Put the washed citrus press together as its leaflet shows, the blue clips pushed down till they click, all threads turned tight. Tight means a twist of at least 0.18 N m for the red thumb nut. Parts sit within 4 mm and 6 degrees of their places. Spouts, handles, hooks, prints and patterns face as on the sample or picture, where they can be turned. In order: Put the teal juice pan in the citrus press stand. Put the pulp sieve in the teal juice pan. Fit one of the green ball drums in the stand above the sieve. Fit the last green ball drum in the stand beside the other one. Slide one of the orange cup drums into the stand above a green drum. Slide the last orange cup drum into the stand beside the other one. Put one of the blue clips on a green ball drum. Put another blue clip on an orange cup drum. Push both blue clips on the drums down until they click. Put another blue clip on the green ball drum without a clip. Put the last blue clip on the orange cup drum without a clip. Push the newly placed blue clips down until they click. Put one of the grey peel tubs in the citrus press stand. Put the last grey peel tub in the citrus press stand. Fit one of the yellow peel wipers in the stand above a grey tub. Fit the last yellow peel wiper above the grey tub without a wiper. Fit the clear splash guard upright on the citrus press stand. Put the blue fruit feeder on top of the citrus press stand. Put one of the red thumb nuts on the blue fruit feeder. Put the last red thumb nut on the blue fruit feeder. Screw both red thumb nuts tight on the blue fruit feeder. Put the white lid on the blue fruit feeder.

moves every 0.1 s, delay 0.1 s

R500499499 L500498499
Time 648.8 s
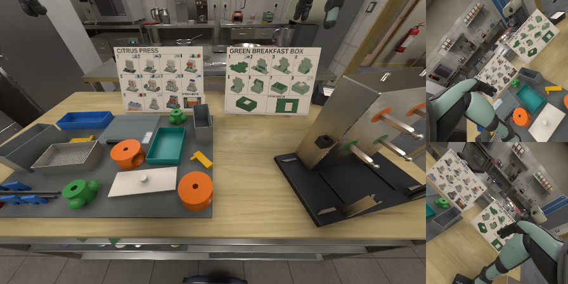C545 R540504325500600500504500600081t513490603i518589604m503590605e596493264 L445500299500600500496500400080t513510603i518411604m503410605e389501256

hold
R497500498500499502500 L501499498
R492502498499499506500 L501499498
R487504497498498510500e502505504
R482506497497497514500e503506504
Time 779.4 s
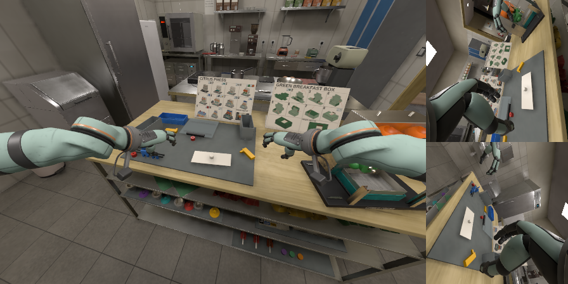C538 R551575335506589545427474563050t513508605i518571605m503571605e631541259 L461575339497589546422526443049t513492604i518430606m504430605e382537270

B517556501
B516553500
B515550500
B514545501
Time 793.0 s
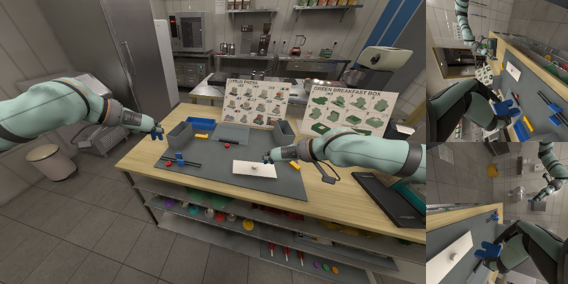C538 R551587338502577564400500504018t513518604i512559605m505538553e627539261 L456561341503576565400500504017t513483605i512442605m505463553e378543271

B493462500
B492458499
B490454499
Lt500479495m500499499 B490450499
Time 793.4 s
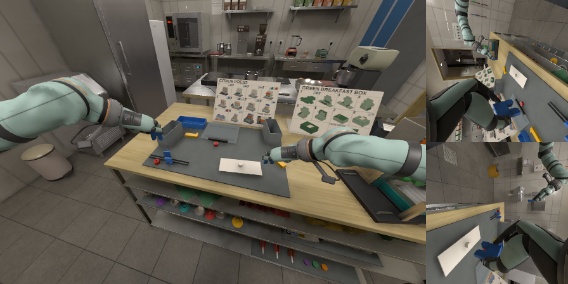C538 R551587338502577564400500504018t513518604i512559605m505538553e627539262 L456561341503576565400500504017t513483605i512442605m505463553e378543271

B489446499
B488443499
B488440499
B488437499
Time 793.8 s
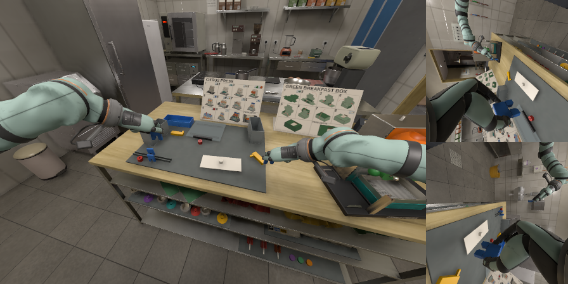C538 R551587338502577564400500504018t513518604i512559605m505538553e630539261 L456561341503576565400500504018t511483605i512442605m505462552e381543270

B487434499
B486432499
B486431499
B486430499
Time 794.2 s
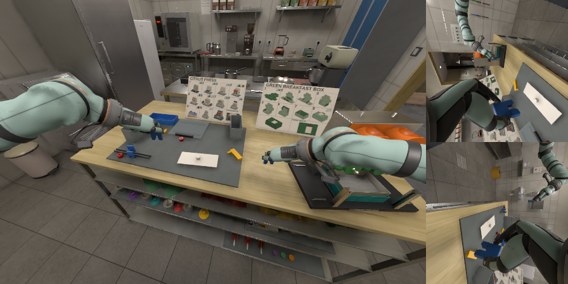C538 R551587338502577564400500504018t513518604i512559605m505538553e626539262 L456561341503576564400500504018t511483605i512442605m505462552e378543270

B485429498
B485428498
B486428499
B486429499
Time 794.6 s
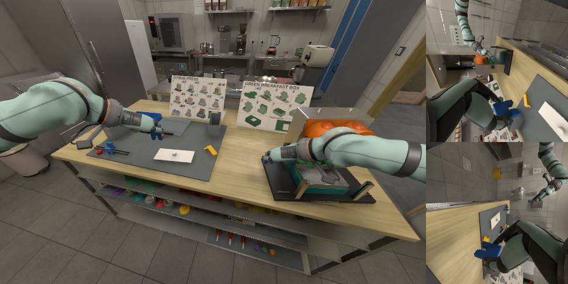C538 R551587338502577564400500504018t513518604i512559605m505538553e626539262 L456561341503576565400500504018t511483605i512442605m505462552e378543271

Lt503480495 B486430499
B486431499
B486432499
B486434499
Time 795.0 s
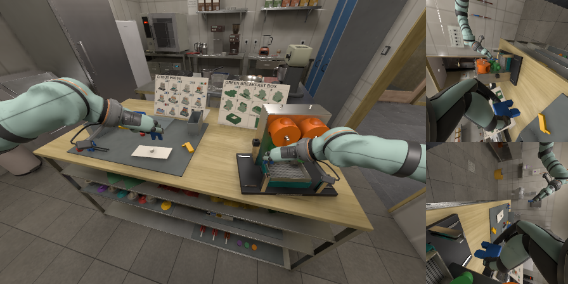C538 R551587338502577564400500504018t513518604i512559605m505538553e630539261 L456561341503576565400500504018t512483605i512442605m505462552e381543270

B487436499
B488439499
B488442499
B489445499
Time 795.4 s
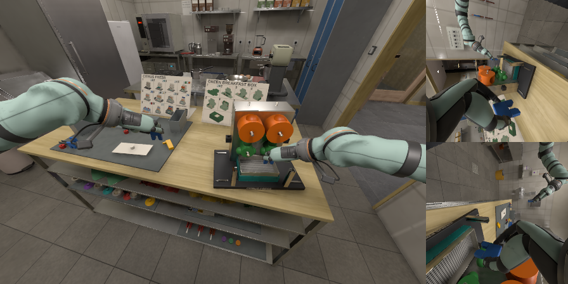C538 R551587338502577564400499504018t513518604i512559605m505538553e625539262 L456561341502576565400500504018t512483605i512442605m505462552e377543271

B490449499
B490453499
B491457499
B492461499
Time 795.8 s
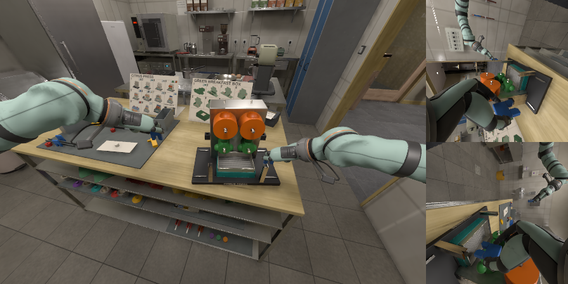C538 R551587338502577564400499504018t513518604i512559605m505538553e625539262 L456561341502576565400500504018t512483605i512442605m505462552e377543271

B493466500
B494471500
B495475499
B496480499
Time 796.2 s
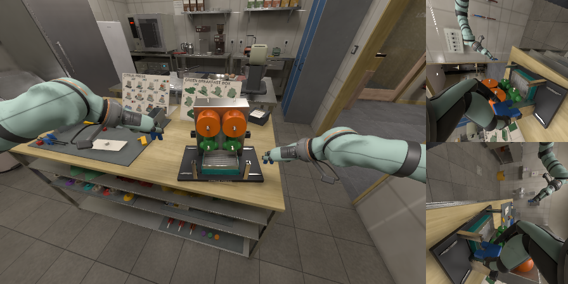C538 R551587338502577564400499504018t513518604i512559605m505538553e625539262 L456561341502576565400500504018t512483605i512442605m505462552e376543271

B498486500
B499491500
hold
hold
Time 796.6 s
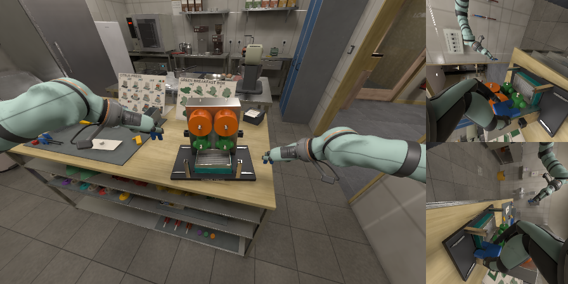C538 R551587338502577564400499504018t513518604i512559605m505538553e625539262 L456561341502576565400500504018t512483605i512442605m505462552e376543271

hold
Lt502479494
hold
hold
